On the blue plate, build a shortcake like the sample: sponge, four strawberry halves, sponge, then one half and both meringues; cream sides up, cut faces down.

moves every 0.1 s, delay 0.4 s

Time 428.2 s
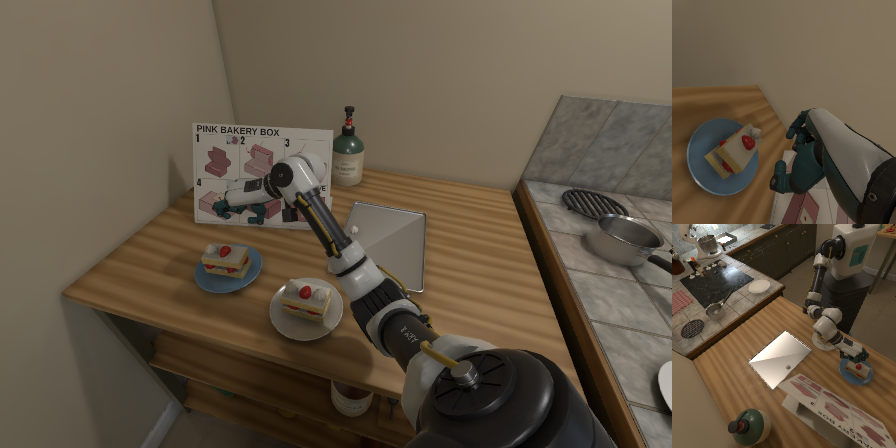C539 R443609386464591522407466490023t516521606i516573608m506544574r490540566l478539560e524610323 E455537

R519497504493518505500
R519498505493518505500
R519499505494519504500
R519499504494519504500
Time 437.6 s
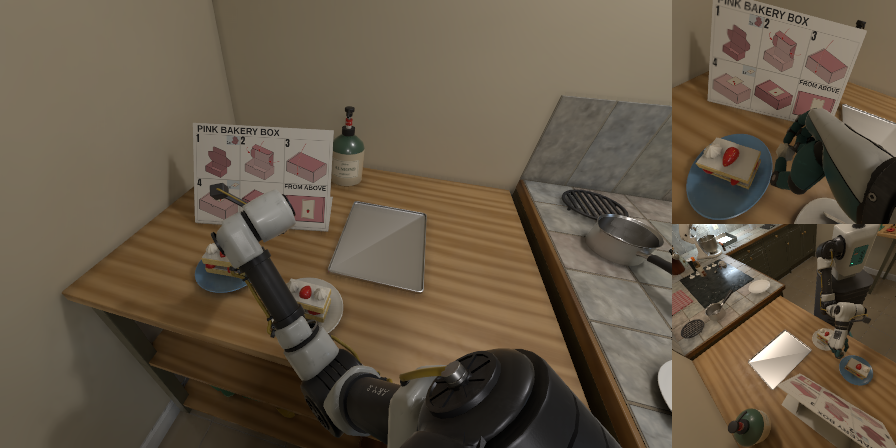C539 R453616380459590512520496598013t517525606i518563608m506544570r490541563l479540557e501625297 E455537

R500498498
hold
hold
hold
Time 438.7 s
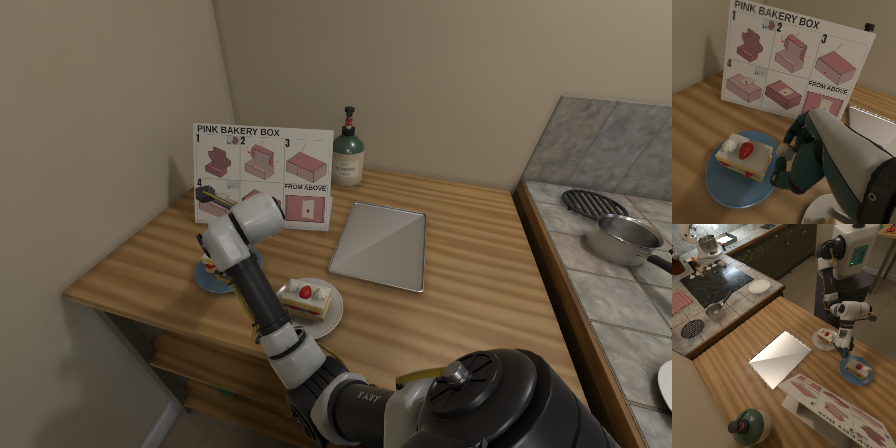C539 R449615377458590511517496598013t517525606i518563608m506544570r490541563l479540557e497624294 E455537

R474521506
R479521503501499500500
R487519500
R495517499
R499514499
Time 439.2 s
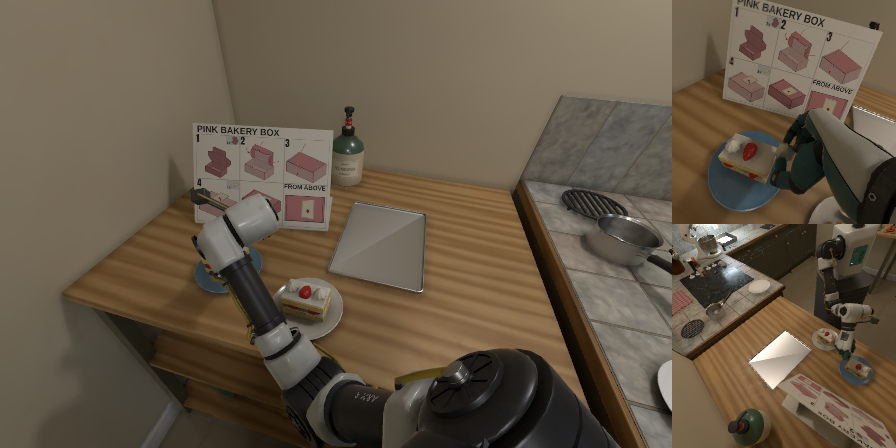C539 R445618378458590510517496598013t517525606i518563608m506544570r490541563l479540557e494623294 E455537

R500510499
hold
hold
hold
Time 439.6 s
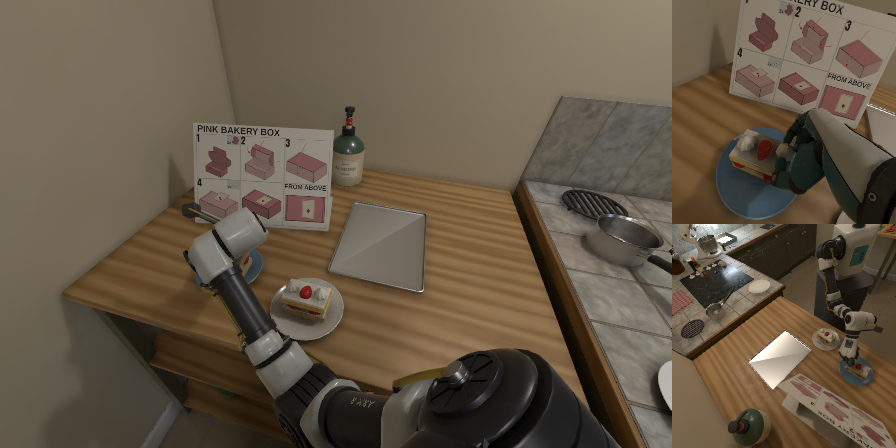C539 R439627379459590511516496599013t517525606i518563608m506544570r490541563l479540557e494624291 E455537

Rt499500500
R500499498t499500500i500499500
Rt500499500i500501500
Rt500497500i499504500
Rt500494502i499506500
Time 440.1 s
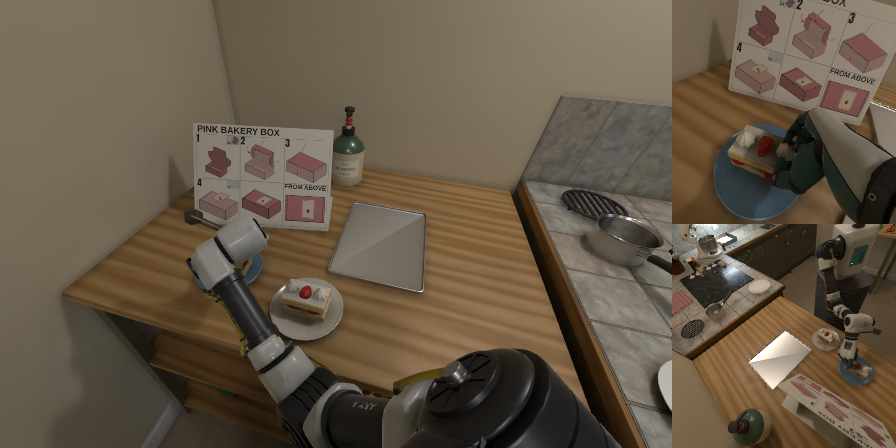C539 R439630380458590511516496599013t517525606i518563608m506544570r490541563l479540557e494625290 E455537

Rt498488507i497518505m500500502r500500501l500500501
Rt498487509i498518508m500500503r500500502l500500502
Rt498492505
Rt499496503m500500502
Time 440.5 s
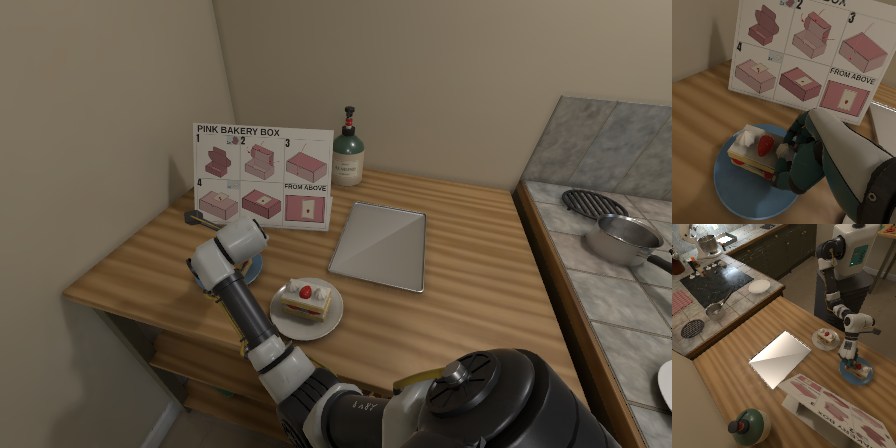C539 R439630379458590511516496599015t517524606i517564608m506544570r490541563l479540557e494625290 E455537

Rt499499501r500499501l500499501
Rt500500501
Rt501500500
R500497499
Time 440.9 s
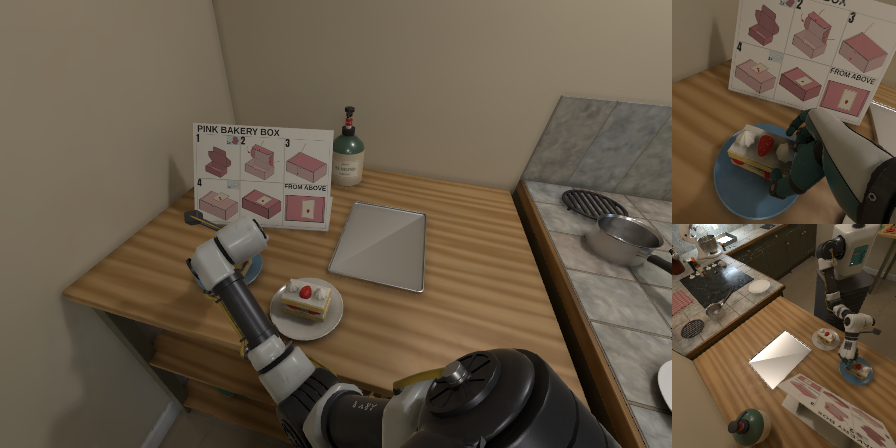C539 R439630379458590511516496599039t515510615i515584616m506544573r490541565l479540558e494625290 E455537

R500493499
R500487499
R500480498
R500475498
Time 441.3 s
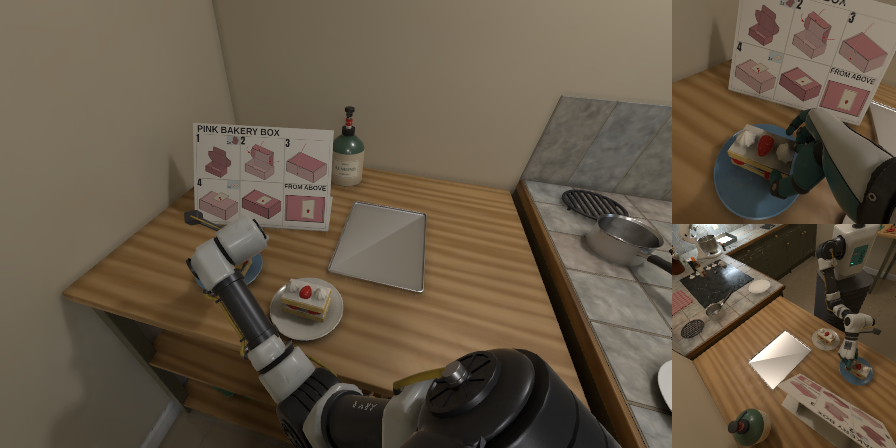C539 R439630379458590511516496599040t515509616i515585616m506544574r490540566l479539559e494625290 E455537

R503468495
R507463490
R513461481
R519462472
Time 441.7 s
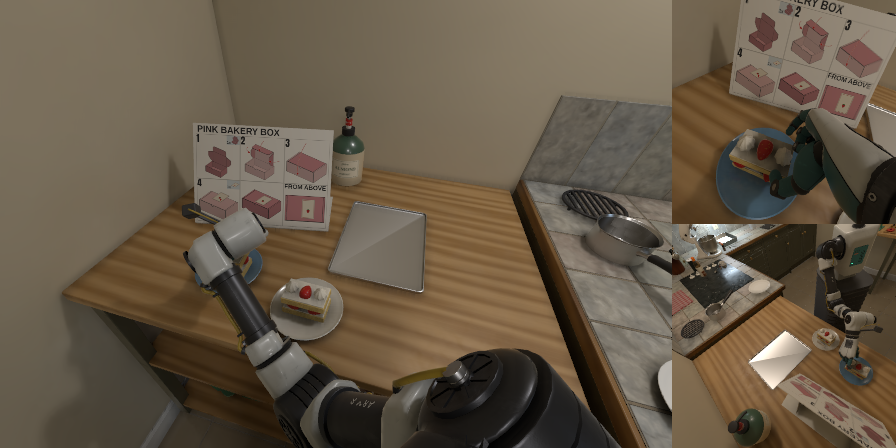C539 R439625379458590511516496599040t515509616i515585616m506544574r490540566l479539559e493624291 E455537

R524464466
R526468465
R523473469
R519479474
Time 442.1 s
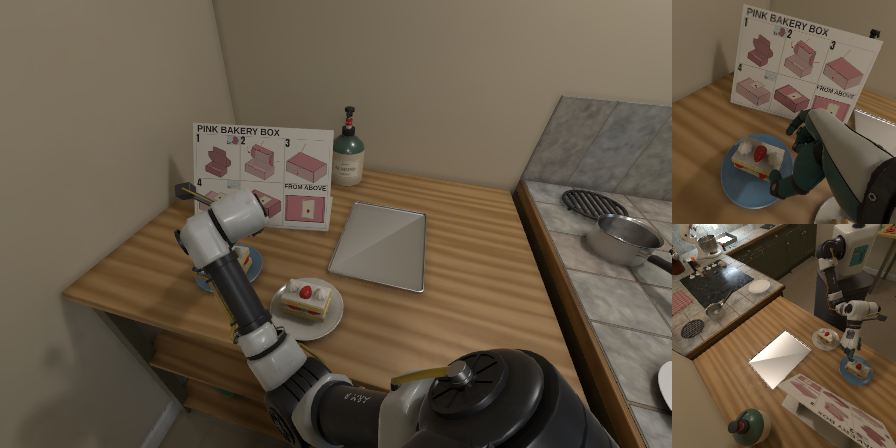C539 R443611374458590511516496599040t515509616i515585616m506544574r490540566l479539559e490621292 E455537

R511487484
hold
hold
hold
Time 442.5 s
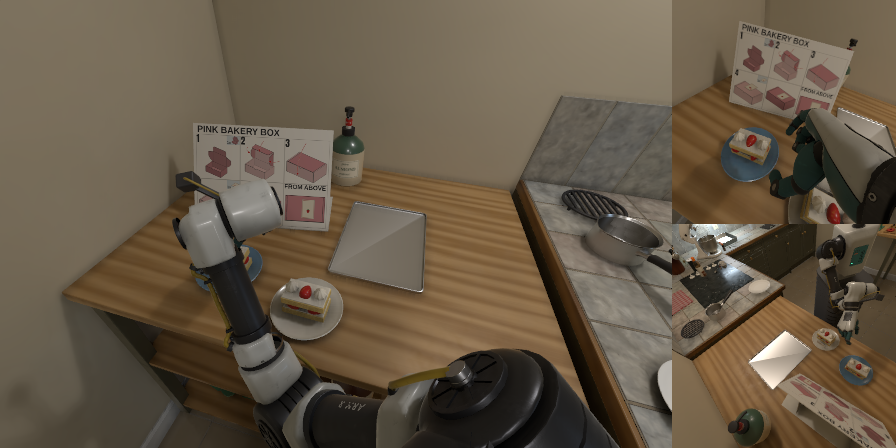C539 R452599362458590511516495599040t515509616i515585616m506544574r490540566l479539559e486621289 E455537

hold
hold
hold
hold
